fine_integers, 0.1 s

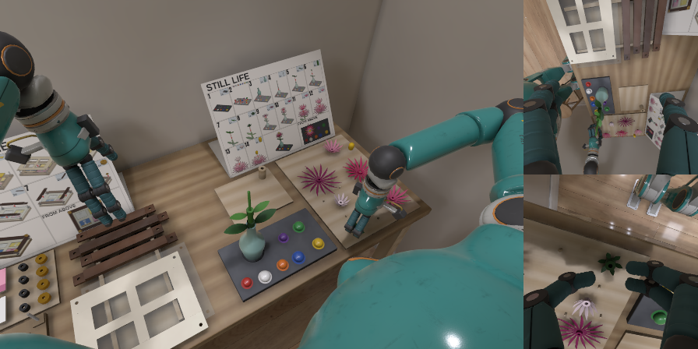R 312 -214 48, 0 0 -100, -35 94 0, 35, tips 0 -27 130, 12 25 131, -12 25 131. L 477 291 343, -4 -19 -98, 98 -18 -1, 126, tips 0 75 145, 12 -74 147, -12 -74 147. Base. Camera 47 227 750, 58 -32 -75, -49 -87 -1
31229,-21444,4823,-5545,30915,52,3486,0,-2678,12980,1152,2545,13091,-1152,2491,13109,47723,29075,34331,23129,19339,-2295,12610,0,7514,14544,1152,-7407,14654,-1151,-7407,14654,0,0,0

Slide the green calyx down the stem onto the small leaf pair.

31316,-21493,4023,-5539,30922,54,2735,0,-1978,12980,1152,2045,13091,-1152,1891,13109,47726,29076,34328,23142,19338,-2315,12610,0,7514,14544,1151,-7407,14654,-1152,-7407,14654,2,14,0
